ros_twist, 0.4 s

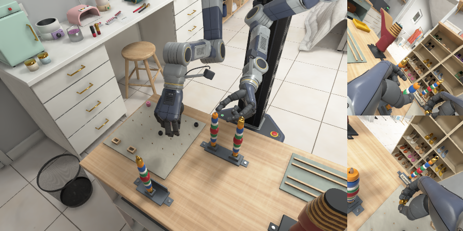R 627 -59 114, 1 0 -100, 97 26 1, 10, tips 15 33 124, 24 57 125, 6 59 125, -10 41 59, -22 41 53. L 530 64 161, 85 -50 -17, -51 -86 0, 22, tips 16 -21 125, 15 -73 125, 7 -44 74, -10 -40 66, -22 -39 60. Base. Camera 992 237 652, -55 -45 -71, -55 83 -9

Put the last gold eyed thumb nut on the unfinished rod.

right_twist: {linear: {x: -0.045, y: 0.094, z: 0.138}, angular: {x: -0.01, y: 0.00, z: 0.68}}
right_gripper: {position: 0.000}
right_thumb: {thumb_x: 0.000, thumb_y: 0.005, thumb_z: 0.000}
right_index: {index_x: -0.001, index_y: -0.003, index_z: 0.001}
right_middle: {middle_x: 0.000, middle_y: 0.000, middle_z: 0.000}
right_ring: {ring_x: 0.002, ring_y: 0.001, ring_z: -0.003}
right_little: {little_x: -0.001, little_y: 0.003, little_z: -0.005}
left_twist: {linear: {x: 0.061, y: -0.034, z: -0.014}, angular: {x: 0.00, y: 0.00, z: 0.00}}
left_gripper: {position: 0.021}
left_thumb: {thumb_x: 0.000, thumb_y: 0.000, thumb_z: 0.000}
left_index: {index_x: 0.000, index_y: 0.000, index_z: 0.000}
left_middle: {middle_x: 0.000, middle_y: 0.000, middle_z: 0.000}
left_ring: {ring_x: 0.000, ring_y: 0.000, ring_z: 0.000}
left_little: {little_x: 0.000, little_y: 0.000, little_z: 0.000}
cmd_vel: {linear: {x: 0.000, y: 0.000}, angular: {z: 0.000}}
